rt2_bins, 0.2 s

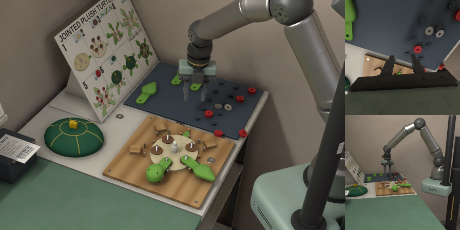R 470 229 71, 0 0 -100, -35 -94 0, 42. Base. Camera -821 904 1104, 72 -34 -61, -38 -92 6

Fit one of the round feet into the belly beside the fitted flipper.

0 160 111 126 127 127 103 157 128 128 128
